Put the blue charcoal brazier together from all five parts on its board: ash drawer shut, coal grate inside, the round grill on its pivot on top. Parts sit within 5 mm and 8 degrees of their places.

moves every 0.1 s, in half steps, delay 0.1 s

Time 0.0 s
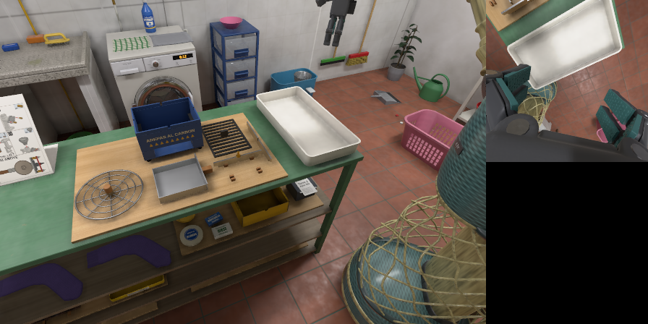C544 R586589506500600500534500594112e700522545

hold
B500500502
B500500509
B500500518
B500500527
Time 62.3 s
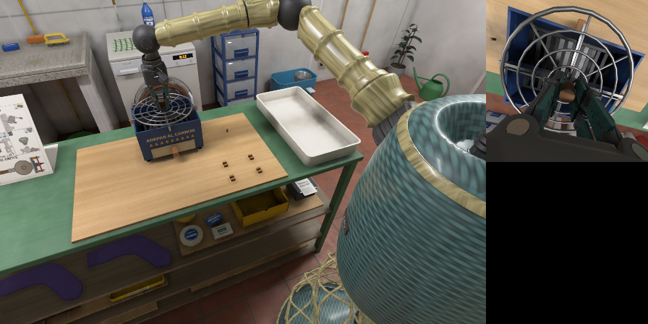C544 R426635468500600500408500461021e544561488

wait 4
R501500498
hold
hold
R501502498500500500517
hold
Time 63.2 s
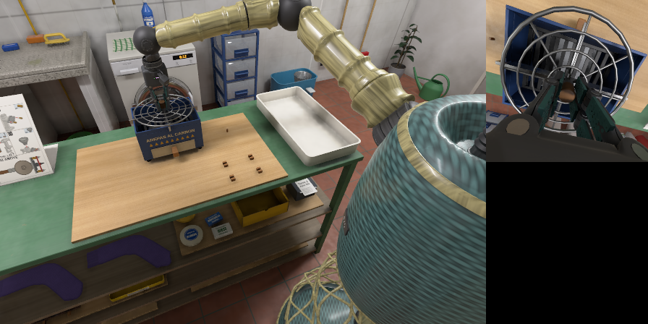C544 R426636468500600500408500461022e544561488

hold
hold
R501496498e501506503
R501490498
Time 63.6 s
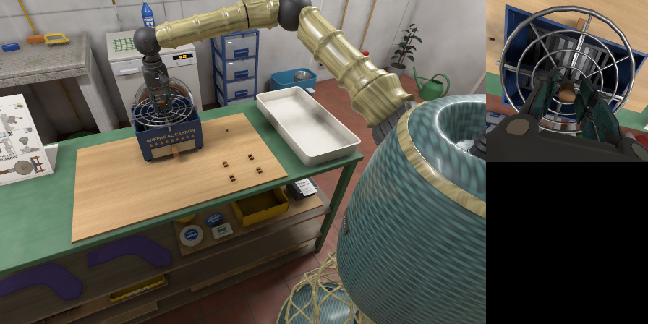C544 R426636468500600500408500461038e544562489

R501476498
R499458497
R505444496500500500540
R514432492500500500540e514478499
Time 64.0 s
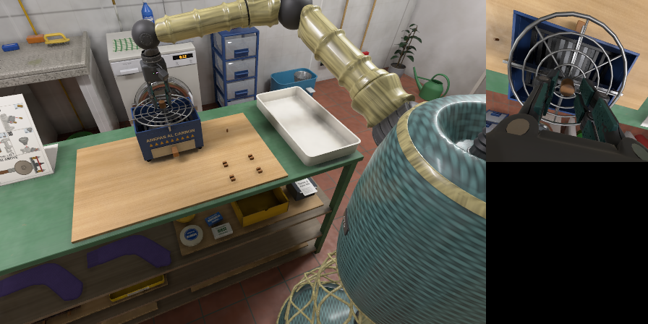C544 R426628468500600500408500461043e545559488

R527428486500500500540e526476504
R541428478500500500540e537472508
R552434473501500498529e542474512
R553444474
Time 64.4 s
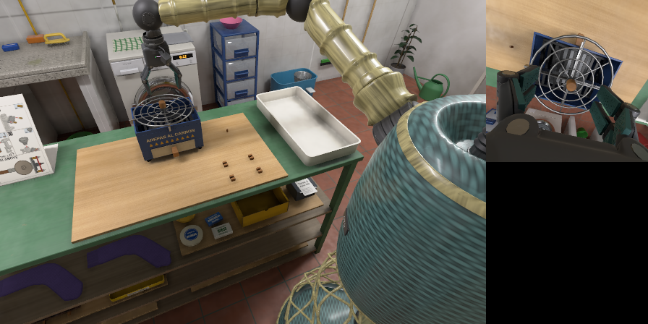C544 R435612464500600501408500461111e553553490

R541458478
R528474484
R515486490
hold
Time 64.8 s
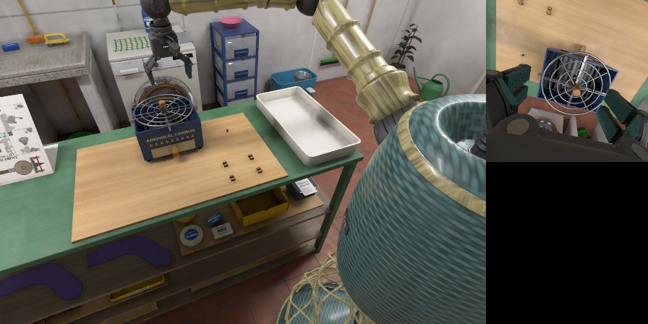C544 R442606460500600501408500461112e558550491

hold
hold
hold
hold
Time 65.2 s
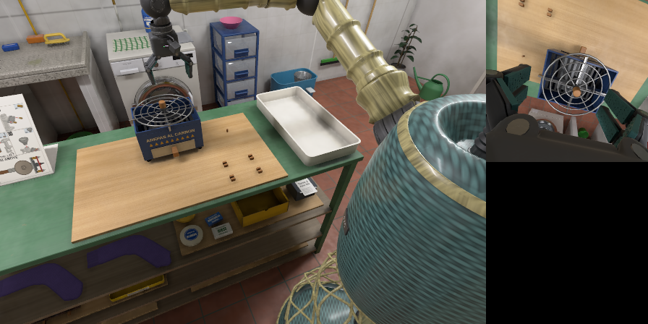C544 R442606460501600501408501461112e558550491

hold
hold
hold
hold
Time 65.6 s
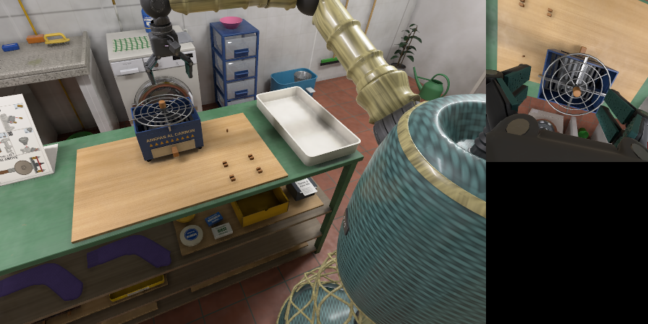C544 R442606460501600501408501461112e558550491

hold
hold
hold
hold
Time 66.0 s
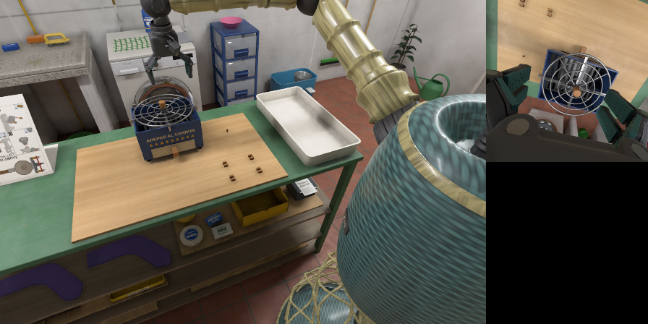C544 R442606460501600501408501461112e558550491

done
